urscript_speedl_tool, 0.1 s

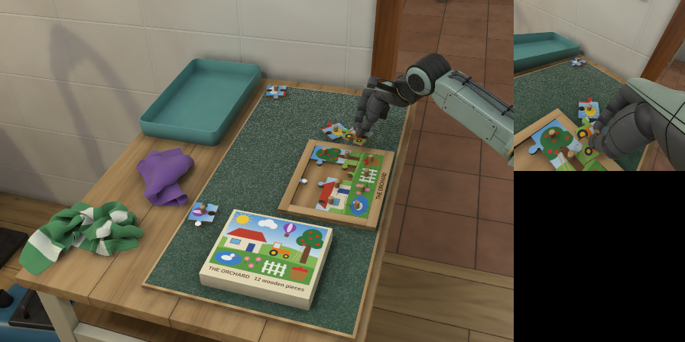R 208 765 1106, -38 92 -2, -3 0 100, 0, tips 19 44 149, 21 70 150, 8 54 76, -13 52 68. Camera 1674, -4 62 78, 100 6 0

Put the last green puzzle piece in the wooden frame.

speedl(in_tool([0.036, -0.040, 0.015, 0.39, 0.00, -0.92]), a=5)
rq_move(255)
set_thumb([0.000, 0.000, 0.000])
set_index([0.000, 0.000, 0.000])
set_middle([0.000, 0.000, 0.000])
set_ring([0.000, 0.000, 0.000])
